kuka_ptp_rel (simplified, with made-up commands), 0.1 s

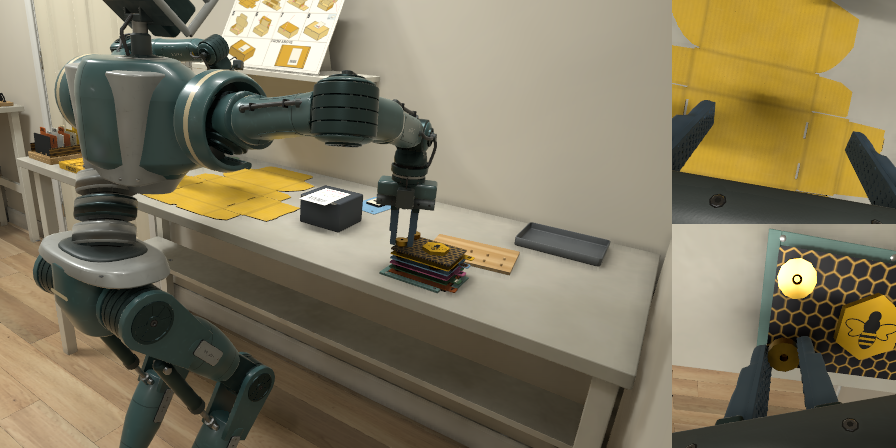R joints 53 111 -64 122 96 -76 -11, 267 -478 875, -1 0 -100, 41 -91 0, 23. L joints 109 45 -87 128 -92 92 -96, 400 139 1005, 38 1 -93, 3 -100 0, 110. Torso joints 317. Base. Camera -566 -916 1251, 76 55 -35, 60 -80 5

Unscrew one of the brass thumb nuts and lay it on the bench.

R: PTP_REL {A1 -0.13, A2 -0.25, A3 0.20, A4 -0.31, A5 0.21, A6 -0.44, A7 -13.29}
R: GRIP(15.5)
